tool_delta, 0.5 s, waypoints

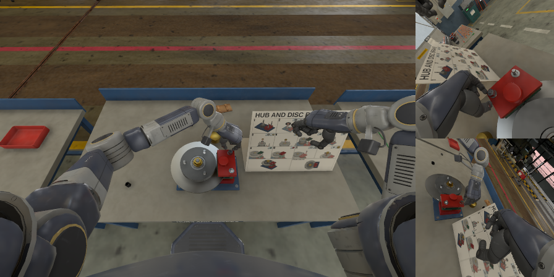R 308 444 278, 0 100 0, -71 0 70, 16, tips 17 25 107, 17 69 108, 6 43 74, -10 40 66, -21 39 60. L 94 614 346, 0 100 0, -99 0 17, 9, tips 15 -29 124, 15 -64 125, 7 -43 74, -10 -40 66, -21 -39 60. Base. Head 0 57. Camera 756, 0 84 54, 100 0 0

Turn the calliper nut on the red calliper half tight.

R501500500500500500501t500499500i500500500m500500499r500500500l499500500 L527491499500500500499t500499500i499501500m500500499r500500500l500501500 B500500500
